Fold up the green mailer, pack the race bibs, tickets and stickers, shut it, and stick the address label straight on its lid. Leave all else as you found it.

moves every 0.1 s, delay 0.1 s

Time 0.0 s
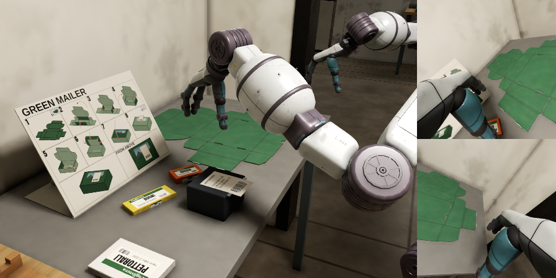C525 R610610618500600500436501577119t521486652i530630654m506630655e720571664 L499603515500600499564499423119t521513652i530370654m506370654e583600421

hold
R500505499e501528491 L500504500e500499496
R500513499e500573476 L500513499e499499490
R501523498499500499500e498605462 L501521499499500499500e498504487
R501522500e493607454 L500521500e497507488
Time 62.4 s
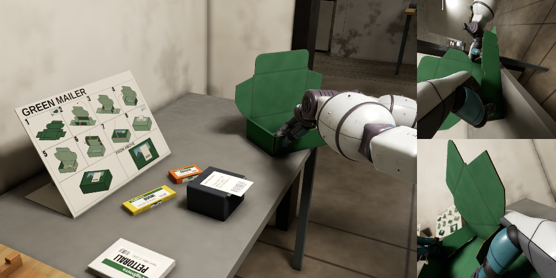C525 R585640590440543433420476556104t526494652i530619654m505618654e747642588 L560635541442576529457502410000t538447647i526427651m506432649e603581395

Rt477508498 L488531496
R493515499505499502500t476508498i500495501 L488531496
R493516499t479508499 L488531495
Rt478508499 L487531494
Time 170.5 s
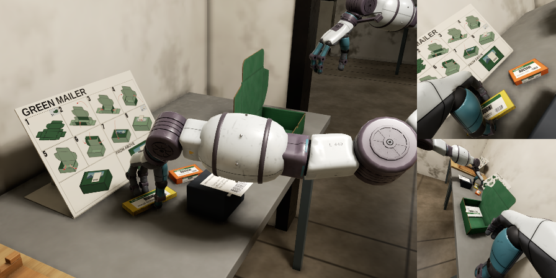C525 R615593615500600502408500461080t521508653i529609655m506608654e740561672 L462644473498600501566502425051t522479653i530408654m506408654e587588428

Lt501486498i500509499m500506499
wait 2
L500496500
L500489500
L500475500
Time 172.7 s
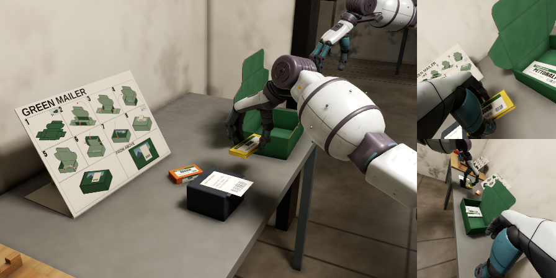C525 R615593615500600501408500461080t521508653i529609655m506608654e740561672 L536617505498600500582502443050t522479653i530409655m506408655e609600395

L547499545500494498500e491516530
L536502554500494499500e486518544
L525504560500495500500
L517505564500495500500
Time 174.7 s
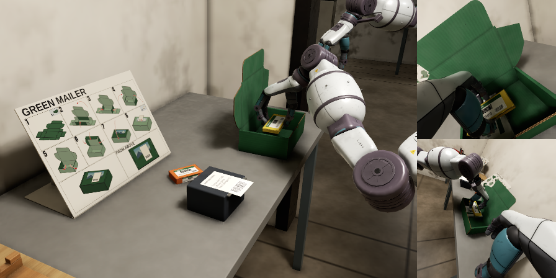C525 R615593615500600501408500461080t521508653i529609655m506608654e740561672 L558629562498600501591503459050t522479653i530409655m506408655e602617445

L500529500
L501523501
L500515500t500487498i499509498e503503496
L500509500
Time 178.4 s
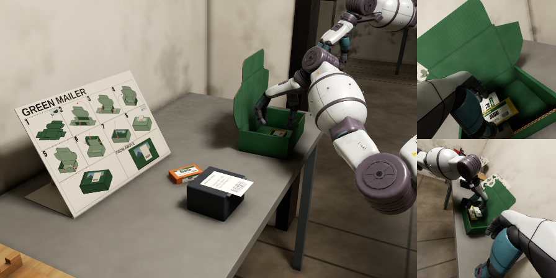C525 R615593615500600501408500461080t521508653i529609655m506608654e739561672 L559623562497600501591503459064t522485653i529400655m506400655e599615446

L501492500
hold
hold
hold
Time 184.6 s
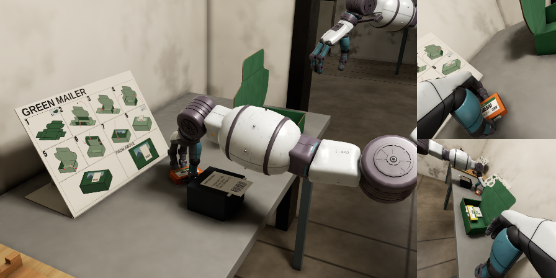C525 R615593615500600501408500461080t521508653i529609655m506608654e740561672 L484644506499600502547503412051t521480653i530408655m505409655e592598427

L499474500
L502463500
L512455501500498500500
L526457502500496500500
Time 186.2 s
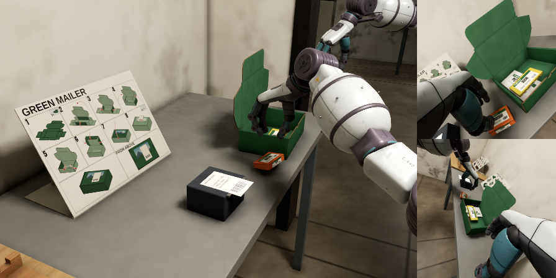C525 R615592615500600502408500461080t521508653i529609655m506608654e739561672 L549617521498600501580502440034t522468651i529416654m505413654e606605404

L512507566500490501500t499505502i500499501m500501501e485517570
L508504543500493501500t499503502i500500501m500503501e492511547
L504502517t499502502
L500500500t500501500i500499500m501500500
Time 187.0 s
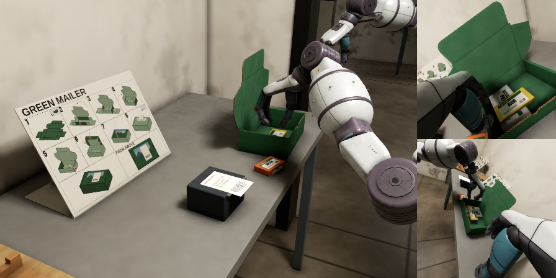C525 R615592615500600502408500461080t521508653i529609655m506608654e739561672 L555620545498600501588503452025t521465653i529420654m506419654e600612429

L499500496500501500500t500499500i500499500m500498500
L498501489500502500500t500514501i500486501m500486501
L496502482500504500500t499528501i500474501m500480501
L495503477500506500500t500528500i500474500m500480500
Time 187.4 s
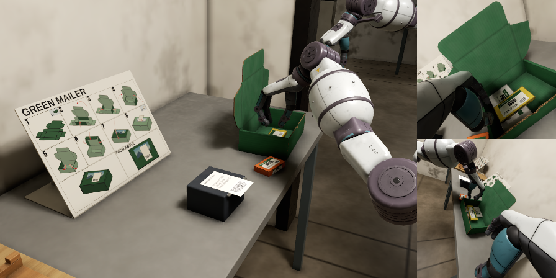C525 R615593616500600501408500461080t521508653i529609655m506608654e740561672 L554620544498600501587503451027t522464653i529417655m506416654e601612427

L494502475500506500500m500484499
L494502474500506500500
L494503474500506500500t500503500
L494503474500506500500
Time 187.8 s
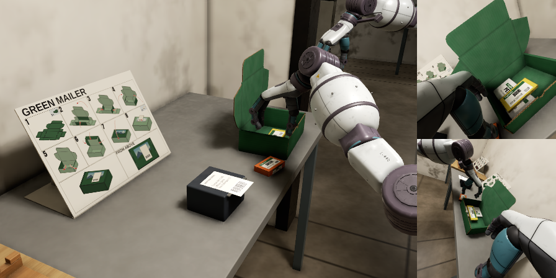C525 R615593615499600501408500461080t521508653i529609655m506608654e740561672 L552621533497600501582503443079t522492653i529392655m506392654e604609413

L494502474501506500500
L494503475501506499500
L494502478500506499500
L495502482500504500500
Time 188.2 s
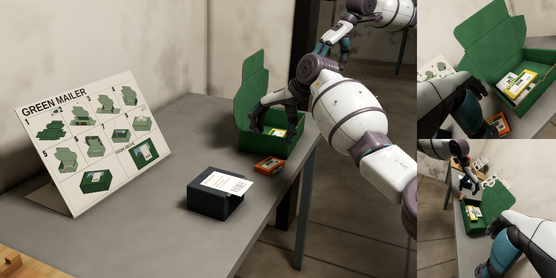C525 R615593615499600501408500461080t521508653i529609655m506608654e740561672 L550622524498600502577503437081t521493653i529392655m506392654e607607404

L498501489500502500500
L499501496500501500500
L500500500
hold
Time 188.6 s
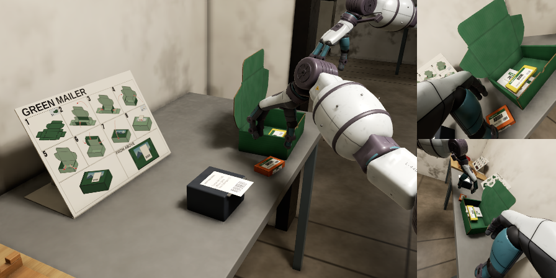C525 R615592615500600501408500461080t521508653i529609655m506608654e740561672 L549622519498600502574503433081t521493653i529392655m506392654e609605399

L500500500
hold
L500503500
L500512500e502501498
L500522500
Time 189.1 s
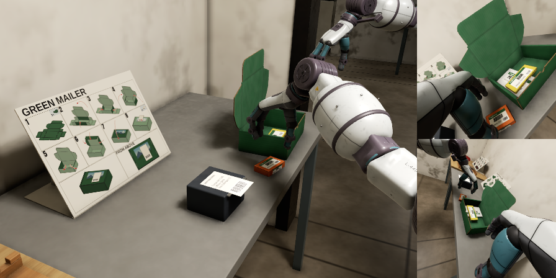C525 R615593615500600502408500461080t521508653i529609655m506608654e739561672 L549624519498600502574503433081t521493653i529392655m506392654e609605399

L500531500500499500500
L500534501
L500533501
L500528500
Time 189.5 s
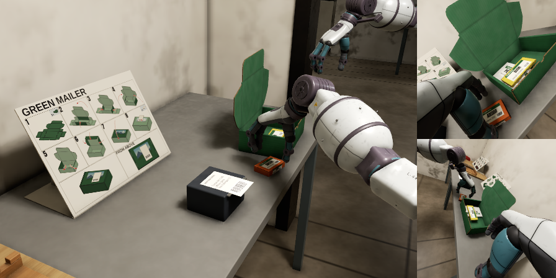C525 R615593615500600502408500461080t521508653i529609655m506608654e739561672 L549637519498600502575502434081t521493653i529392655m506392654e613609398

L500522500
L500517500
L500511500
L500507500
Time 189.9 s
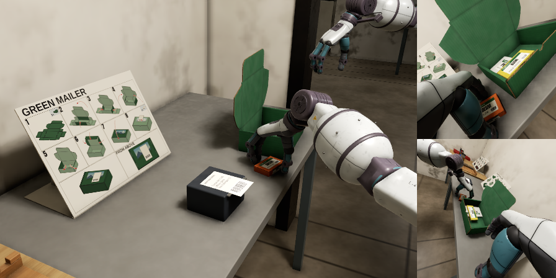C525 R615593615500600502408500461080t521508653i529609655m506608654e739561672 L549644519498600502575503434081t521493653i529392655m506392654e615612398

hold
hold
hold
L500501499t500496500i500502500m500502500
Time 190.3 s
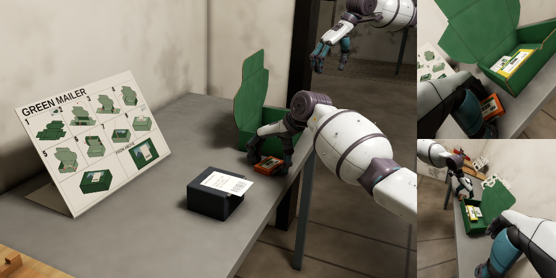C525 R615593615500600501408500461080t521508653i529609655m506608654e739561672 L549644519499600501575502434081t521493653i529392655m506392654e615612398

L500500499t500493500i500506500m500506500
L500499500t500489500i500509500m500509500
Lt500487500i500511500m500511500
Lt500489500i500511500m500511500
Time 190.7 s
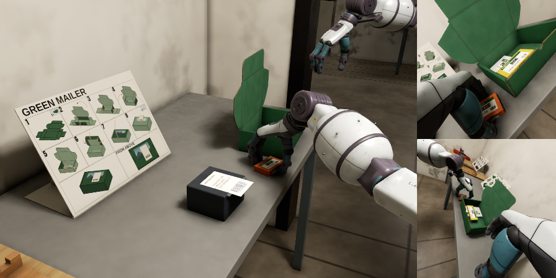C525 R615593615500600502408500461080t521508653i529609655m506608654e739561672 L549644519498600502575502434063t521483653i529400655m506400654e615612398

Lt500490500i500511500m500511500
Lt500491500i500511500m500511500
Lt500499500i500501500m500499500
Lt501494499i500502499m500499499
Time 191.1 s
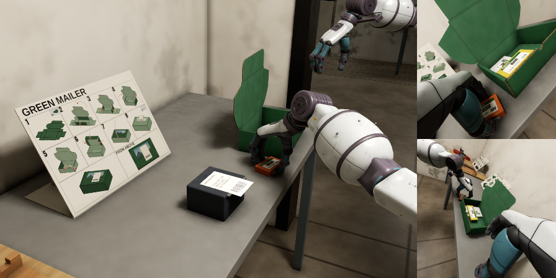C525 R615593615500600502408500461080t521508653i529609655m506608654e739561672 L549644519498600502575503434052t521480654i529408655m506408655e615612398

Lt501488498i500505498m500500498
Lm500503499
Lt500487498i500510499m500506499
hold
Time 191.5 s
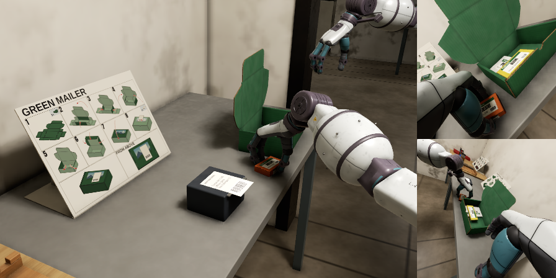C525 R615593615500600502408500461080t521508653i529609655m506608654e739561672 L549644519498600502575503434051t522478653i530407654m506406654e615612398

hold
L500495500
L500487500
L500473500
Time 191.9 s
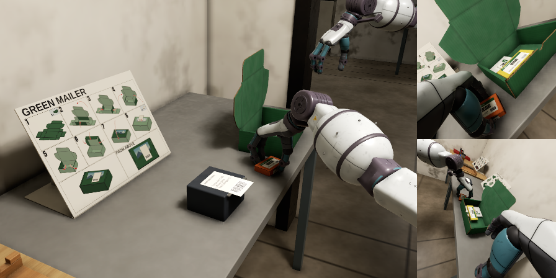C525 R615593615500600502408500461080t521508653i529609655m506608654e739561672 L549642519498600502575503434051t521478653i530407655m506407654e615611398

L500461499
L500451493500499499500e485479497
L501449490499497499500e485478497
L504459506499492499500e483489515
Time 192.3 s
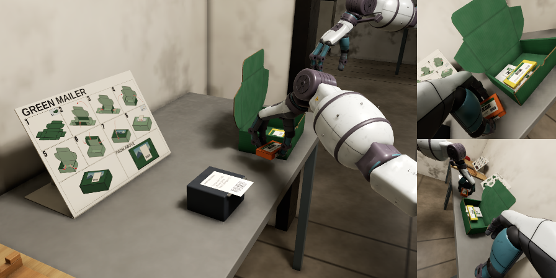C525 R615593615500600501408500461080t521508653i529609655m506608654e739561672 L549624517498600501576502435051t521478653i530407655m506407654e610604397

L509475530499488499500
L512492553499488499500
L512502565500490500500
L512507570500491501500
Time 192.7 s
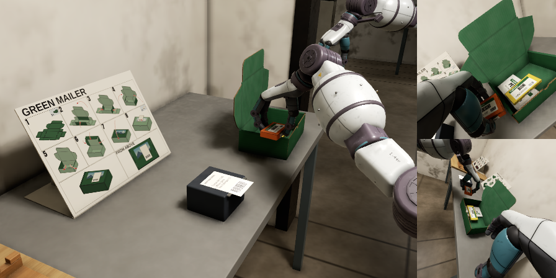C525 R615593615500600502408500461080t521508653i529609655m506608654e739561672 L553618534499600501585501448051t521478653i530407655m506407654e602609417

L512507568500491501500e488514571
L511505558500492501500e491509560
L509504544500494501500e495506545
L505503524
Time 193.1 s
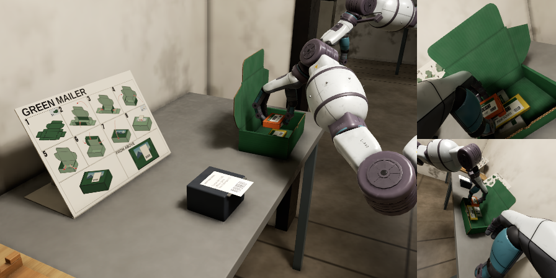C525 R615593615500600502408500461080t521508653i529609655m506608654e739561672 L556621555498600500590502457051t521478653i530407655m506407654e599612438

L502500509501499501500
hold
L500500499
hold
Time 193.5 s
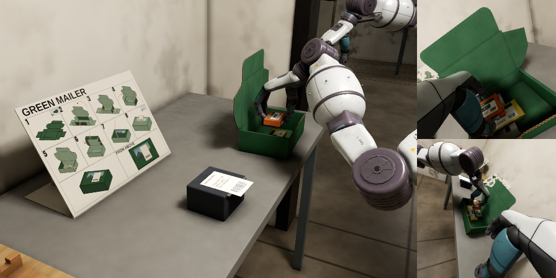C525 R615592615500600502408500461080t521508653i529609655m506608654e739561672 L557621559497600501591503459051t521478653i530407655m506407654e599614444

hold
L500507500
L500515500
L500525500
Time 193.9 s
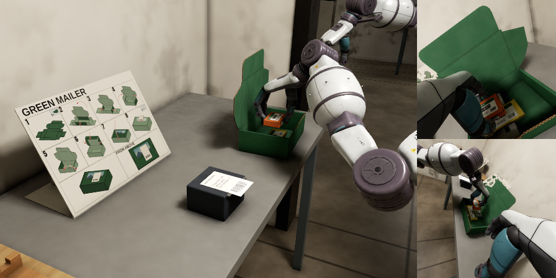C525 R615593615500600501408500461080t521508653i529609655m506608654e740561672 L557624559498600501591503459051t521478653i530407655m506407654e600615443

L500529500
L501528500
L500521500
L500514500
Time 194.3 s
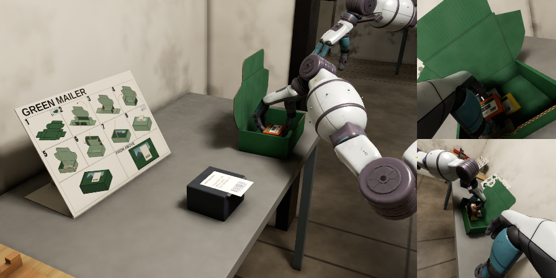C525 R615593615500600501408500461080t521508653i529609655m506608654e739561672 L557634559498600501591503459051t521478653i530407655m506407654e603619441

L500509500e501500497
hold
hold
hold
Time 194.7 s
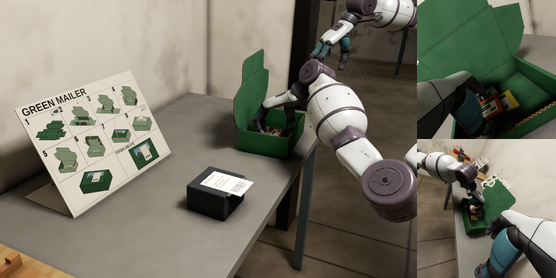C525 R615593615500600501408500461080t521508653i529609655m506608654e740561672 L557636559497600501591503459051t521479653i530407655m506407654e604619440

L500502500t501493499i500504499m500502499
Lt500501500i500501500m500501500
Li500499500m500499500
hold
Lt500501500i500499500m500499500
Li500499500m500498500
Lt500505500i500494500m500494500
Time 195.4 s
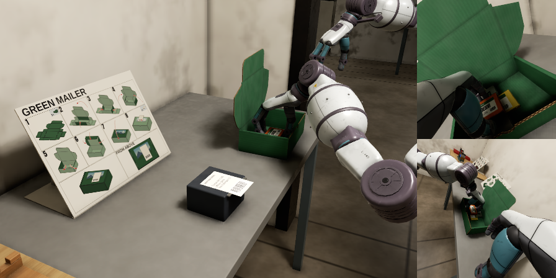C525 R615593615500600501408500461080t521508653i529609655m506608654e739561672 L557637559497600501591503459055t521481653i530405655m506405654e604619440

Lt500508500i500490500m500492500
Lm500492500
hold
Lm500498500
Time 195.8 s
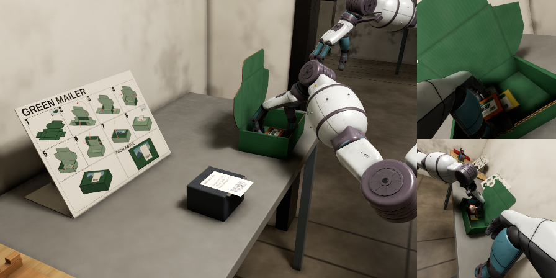C525 R615593615500600502408500461080t521508653i529609655m506608654e739561672 L557637559497600501591503459072t521488653i530396655m506396654e604619440

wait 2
Lt501500500
L500496500
L500489500
L501477500
L503465499
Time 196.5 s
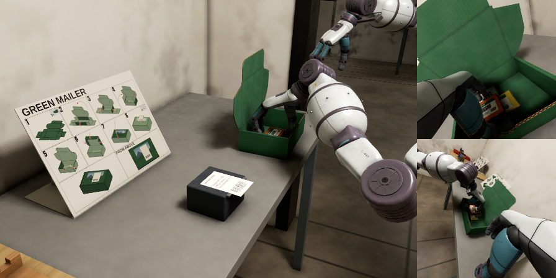C525 R615593615500600502408500461080t521508653i529609655m506608654e739561672 L557634559497600501591503459072t522488653i530396655m506396654e603618441

L504458490500503500500
L505459475499508500500e489481479
L505464459499513499500e492479459
L505471448499517499500e499479443
